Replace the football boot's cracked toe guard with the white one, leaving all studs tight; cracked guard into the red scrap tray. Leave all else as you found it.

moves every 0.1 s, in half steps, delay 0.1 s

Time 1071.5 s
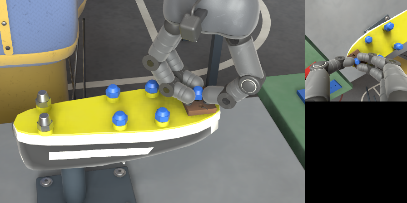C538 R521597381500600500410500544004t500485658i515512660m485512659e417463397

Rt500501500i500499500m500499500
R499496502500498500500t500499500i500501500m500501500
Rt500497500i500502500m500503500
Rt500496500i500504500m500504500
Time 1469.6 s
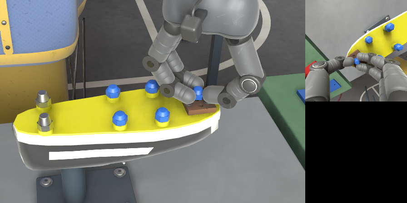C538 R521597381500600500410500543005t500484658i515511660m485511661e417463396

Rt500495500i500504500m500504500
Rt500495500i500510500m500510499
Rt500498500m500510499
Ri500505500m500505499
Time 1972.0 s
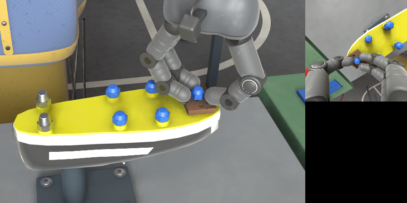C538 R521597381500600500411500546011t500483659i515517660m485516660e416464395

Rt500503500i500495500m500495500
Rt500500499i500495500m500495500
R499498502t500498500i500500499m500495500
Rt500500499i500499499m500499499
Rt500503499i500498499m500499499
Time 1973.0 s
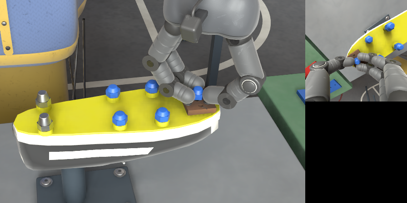C538 R521597381500600500410500543004t500485658i515512660m485511660e416464396

Rt500497500i500503500m500503500
Rt500496500i500504500m500504500
Rt500495500i500505500m500505500
R499498502t500496500i500506500m500508500
Rm500506500
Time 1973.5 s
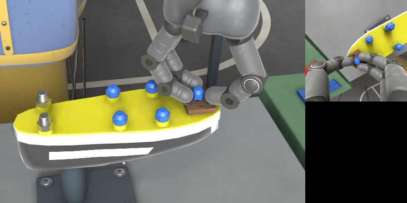C538 R521597381500600500410500543012t500481659i515516660m485515660e416464396

hold
hold
hold
R499496502498504499500
R499496502498506499500t500506500i500496500m500495500e503498502
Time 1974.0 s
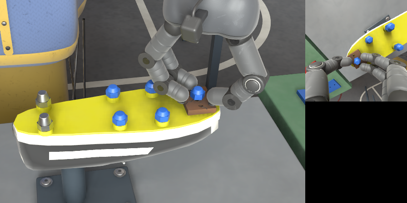C538 R521597381500600500410500543020t500478658i515521660m485520660e416464396

R499498502500506500500i500495500
Rt500506500i500495500m500495500
Ri500495500m500495500
Rt500498500i500495500m500495500
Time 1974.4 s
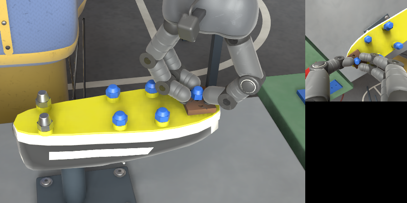C538 R521597381500600500411500546010t500484659i515516660m485516660e416464396

Ri500495500m500495500
Ri500495500m500494500
Ri500498500m500494499
R502498501500498500500t500502499i500499499m500499498
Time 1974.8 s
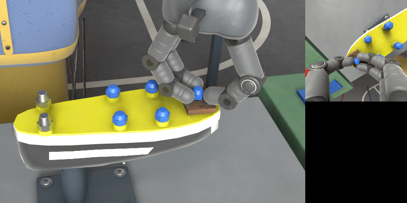C538 R520597381500600500411500546007t500482659i515511660m485511661e416464396

R502498501499496502500t500504498i500499498m500498497
R502498501499496502500t500505498i500497498m500497497
R502498501500496500500t500503499i500498499m500497499
Rt500499500i500499500m500499500
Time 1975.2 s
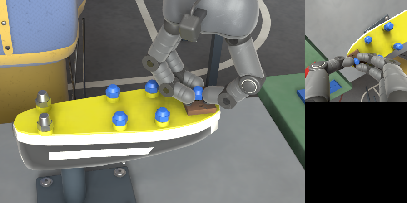C538 R521597381500600500410500544004t500484658i515511660m485511660e417463397

R499496502500498500500t500497500i500501500m500501500
Rt500496500i500502500m500502500
Rt500496500i500504500m500504500
Rt500495500i500505500m500505500
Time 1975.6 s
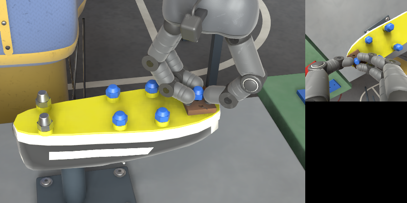C538 R521597381500600500410500543008t500482658i515512660m485512660e417463397

Ri500509500m500509500
Rt500499501i500506500
Rm500504500
hold
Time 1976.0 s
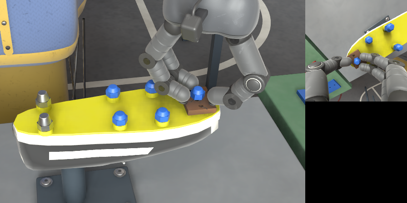C538 R521597381500600500410500543020t500477658i515520660m485520660e417463397

hold
R500498503500502500500
R500498503500506500500t500506500i500496500m500495500
Ri500495500
Rt500506500i500495500m500495500
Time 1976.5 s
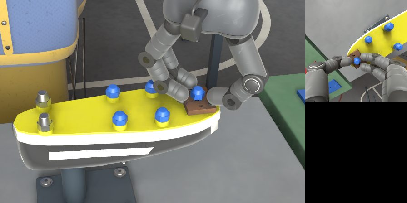C538 R521597381500600500411500545018t500479659i515520660m485520660e417463396

Rt500504500i500495500m500495500
Rt500498500i500495500m500495500
R499498502500502500500i500495500m500495500
Ri500495500m500494500
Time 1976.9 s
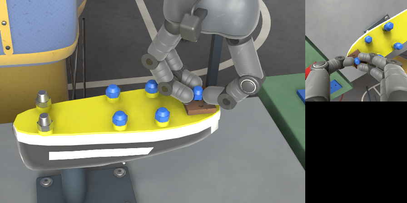C538 R521597381500600500411500545007t500483659i515513660m485513661e417464396

Ri500501500m500494500
Rt500502499i500499499m500499499
R502500501500498500500t500504498i500498498m500498497
R502500501500496500500t500506497i500496498m500497497
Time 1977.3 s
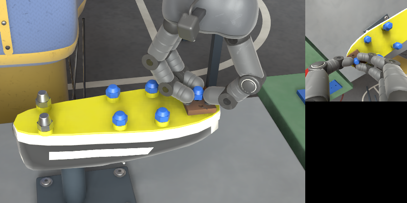C538 R520597381500600500411500546007t500482659i515511660m485510661e416464396

R502498501500496500500t500504499i500497499m500497498
R500496503498496499500t500501499i500499499m500498499
Rt500499500i500499500m500499500
R500498503500498500500t500498500i500501500m500501500
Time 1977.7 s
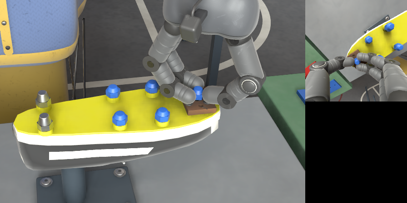C538 R521597381500600499410501543004t500484658i515511660m485511660e416463396

R502498501t500498500i500503500m500502500
Rt500496500i500504500m500504500
Rt500495500i500505500m500505500
Ri500508500m500509499
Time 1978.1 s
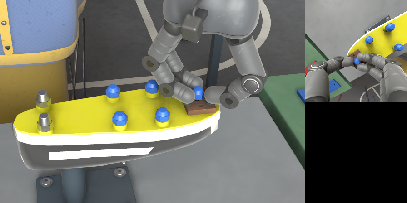C538 R521597381500600500410500543009t500482658i515513660m485513660e417463396

Ri500507500
Ri500504500m500504500
hold
hold
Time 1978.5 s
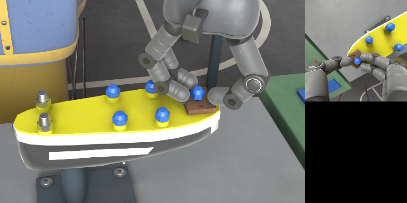C538 R521597381500600500410500543021t500478658i515521660m485521660e417463396

R499498502500504500500
R498498503500508500500t500505500i500496500m500496500
Rt500506500i500495500m500495500
R499498502500502500500m500495500
Rt500503500i500495500m500495500
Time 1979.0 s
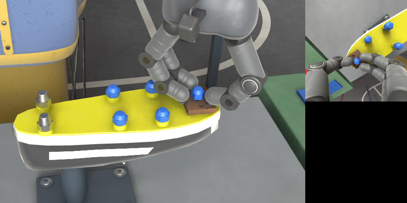C538 R520597381500600500411500546015t500481658i515518660m485518660e416464396

Rt500503500i500495500m500495500
Rt500498500i500495500m500495500
Ri500495500m500495500
Ri500495500m500495500
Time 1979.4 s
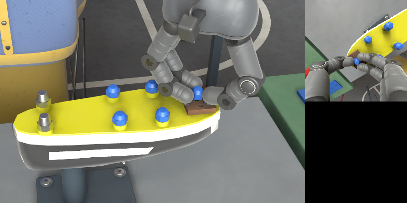C538 R520597381500600500411500546007t500483658i515512660m485513661e416464396

R500498503500498500500i500499500m500494499
R502498501500496500500t500502499i500500499m500499498
R502498501500496500500t500504499i500499499m500498498
R502498501500496500500t500505498i500498498
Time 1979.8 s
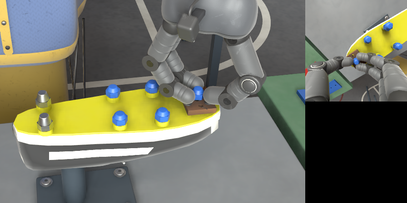C538 R520597381500600500411500545006t500482658i515510660m485510661e416464396

R502498501500496500500t500502499i500501499m500500499
Rt500497500i500506500m500506499
R499496502t500494501i500509501m500509500
Ri500509500m500509500
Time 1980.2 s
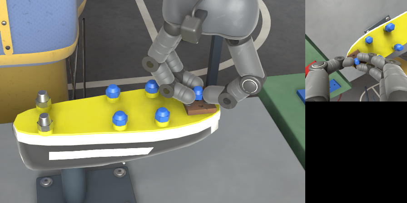C538 R521597381500600500410500543007t500483657i515512659m485513660e417464396

Ri500506500
Rm500502500
Ri500501500
hold
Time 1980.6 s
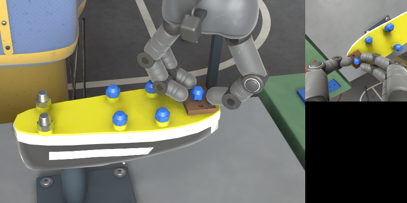C538 R520597381500600500410500543021t500478658i515521660m485521660e416463396

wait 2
R500498503500504500500
R500498503500506500500t500504500i500496500m500496500
R502498501500506500500t500505500i500495500m500495500
Rt500505500m500495500
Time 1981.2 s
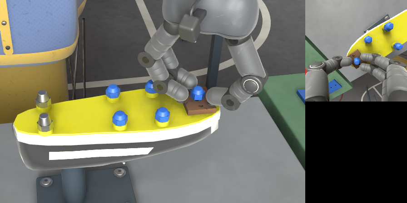C538 R521597381500600500411500546015t500481658i515518660m485518660e416464396

Rt500503500i500495500m500495500
Rt500503500i500495500m500495500
Rt500503500i500495500m500495500
Rt500504500i500495500m500495500
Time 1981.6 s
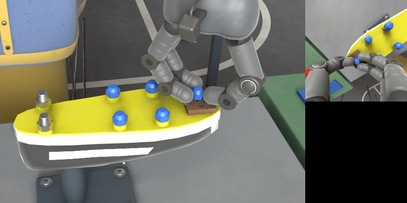C538 R521597381500600500411500546007t500484659i515513660m485514660e416464396

Rt500498500i500499500m500495500
R500500503498498499500i500501500m500494500
R500500503498496499500t500502498i500499499m500498498
R500498503500496500500t500505498i500497499m500498498
R502498501499496502500t500504498i500497499m500498498
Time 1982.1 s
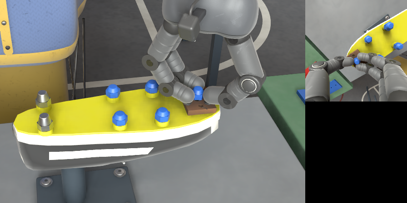C538 R521597381501600500411501545005t500483659i515512660m485510661e416464396

R502498501499496502500t500501500i500499500m500499500
R500498503500498500500t500497501i500501500m500500501
R499498502t500496501i500503500m500502501
Rt500495500i500504500m500503500
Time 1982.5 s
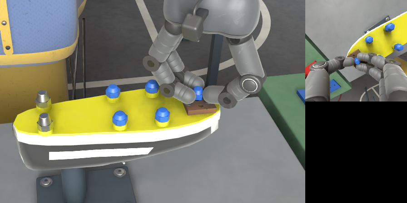C538 R521597381500600500410500543006t500483659i515512660m485511661e417464396

Rt500494500i500505500m500505500
Ri500507500m500511500
Rt500498500m500511499
Rm500509499
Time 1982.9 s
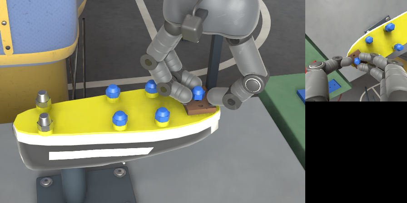C538 R521597381500600500410500543019t500477659i515519660m485518661e417464396

Ri500501500m500503499
Rt500501500m500498500
hold
R500498503500504500500
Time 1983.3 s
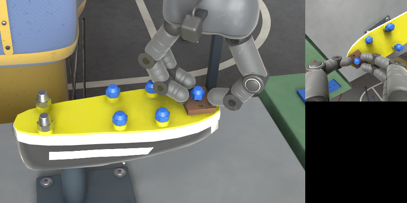C538 R521597381500600500410500543022t500478659i515521660m485523660e417464396

R499498502500508500500t500504500i500496500m500496500
R499498502500508500500t500505500i500495500m500495500
Ri500495500m500495500
Rt500503500i500495500m500495500
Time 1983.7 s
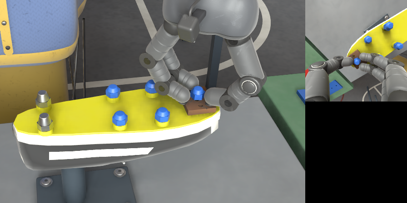C538 R521597381500600500412500547013t500482659i515517660m485518660e416464396

Rt500503500i500495500m500495500
Rt500503500i500495500m500495500
Rt500499500i500495500m500495500
Ri500499500m500495500
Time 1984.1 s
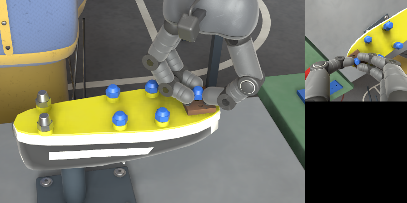C538 R521597381500600500412500547006t500484659i515511661m485512660e416464396

R500498503500498500500m500494499
R500498503500496500500t500502499i500498499m500499499
R502498501500494500500t500504498i500496498m500498498
R502498501500494500500t500505498
Rt500502499i500500499m500500499
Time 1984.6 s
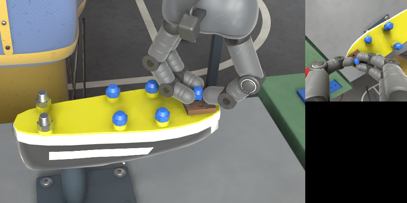C538 R520597381500600500410500544005t500484659i515511660m485511660e416464396

Rt500497499i500506499m500506499
Rt500494500i500509500m500509500
Rt500494500i500509500m500509500
hold
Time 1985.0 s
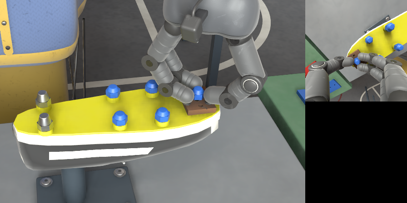C538 R521597381500600500410500543014t500481658i515517660m485517660e417464396

Rm500502500
hold
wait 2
R499498502500502500500
R499498502500506500500t500505500i500496500m500496500
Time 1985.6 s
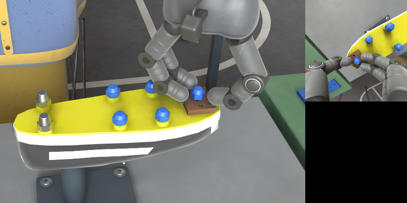C538 R521597381500600500410500543021t500478658i515521660m485521660e417464396

Rt500506500i500495500m500495500
Ri500495500m500495500
Rt500503500i500495500m500495500
Rt500503500i500495500m500495500
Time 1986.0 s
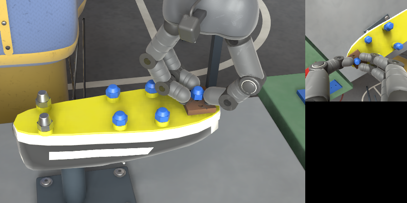C538 R521597381500600500411500546011t500483658i515517660m485517660e416464395

Rt500503500i500495500m500495500
Rt500498500i500495500m500495500
Ri500495500m500495500
Rt500500499i500499499m500499499
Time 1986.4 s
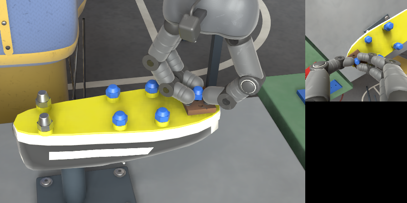C538 R520597381500600500411500545006t500483659i515511661m485511661e416464396

R500498503500498500500t500503499i500499499m500499499
R502500501500496500500t500505498i500498498m500497498
R502498501500494500500m500497498
Rt500500499i500499500m500499500
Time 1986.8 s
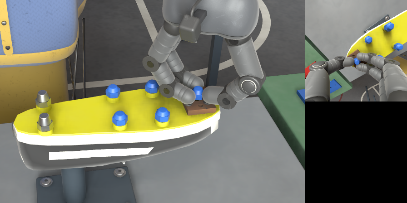C538 R521597381500600500410500544004t500485658i515511660m485511660e416464396

Rt500497500i500501500m500501500
R499498502t500496500i500502500m500502500
Rt500495500i500504500m500504500
Rt500495500i500505500m500505500
Ri500509500m500509500
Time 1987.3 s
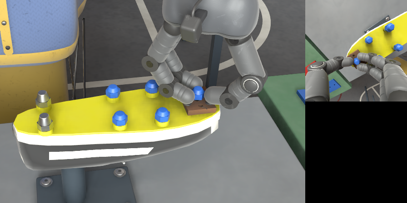C538 R520597381500600500410500543010t500481658i515513660m485513660e416464396

Rt500499501i500507500
Ri500504500m500504500
hold
hold
